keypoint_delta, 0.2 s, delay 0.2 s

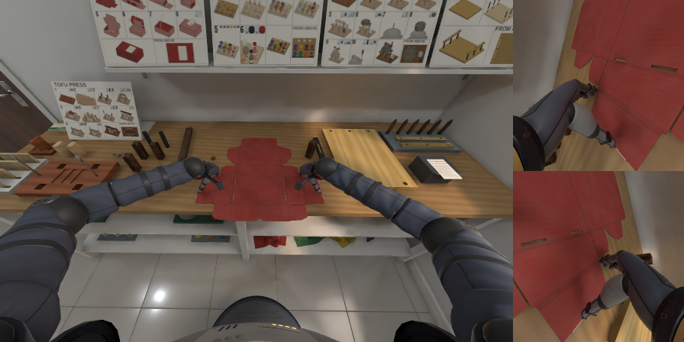R 238 611 482, 35 93 6, -41 10 91, 96, tips 15 -12 123, 21 107 124, 4 106 125, -13 107 122, -28 104 102. L -214 611 484, -35 94 7, -43 -10 -90, 96, tips 15 12 123, 21 -107 124, 4 -106 125, -13 -107 122, -28 -104 102. Base. Head 0 48. Camera 1470, 0 74 67, 100 0 0

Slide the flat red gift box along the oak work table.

R493501440501499499501501499t500500500i501498501r500500500 L493500441501500499501501499i500501500 B500500500 E501500
